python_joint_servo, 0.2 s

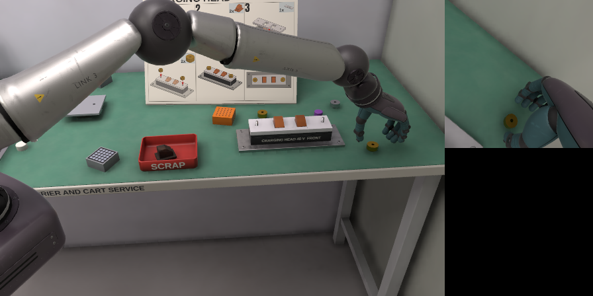R joints 26 75 -31 38 39 34 -1, 709 -449 44, 11 7 -99, 68 -74 3, 51, tips 15 14 124, 21 79 126, 4 80 125, -12 80 122, -28 85 109. Torso joints 687. Base. Camera -109 -539 572, 69 42 -59, 49 -87 -4
arm.servo_j([0.461, 1.311, -0.534, 0.656, 0.685, 0.587, -0.017])
arm.gripper.move(0.051)
arm.move_thumb(0.015, 0.014, 0.124)
arm.move_index(0.021, 0.079, 0.126)
arm.move_middle(0.004, 0.080, 0.125)
arm.move_ring(-0.012, 0.080, 0.122)
arm.move_little(-0.028, 0.085, 0.109)
torso.move(0.687)
base.move(0.000, 0.000, 0.000)

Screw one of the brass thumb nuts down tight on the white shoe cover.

arm.servo_j([0.456, 1.353, -0.557, 0.649, 0.737, 0.563, -0.039])
arm.gripper.move(0.042)
arm.move_thumb(0.015, 0.018, 0.124)
arm.move_index(0.021, 0.074, 0.126)
arm.move_middle(0.004, 0.074, 0.125)
arm.move_ring(-0.012, 0.074, 0.122)
arm.move_little(-0.028, 0.080, 0.109)
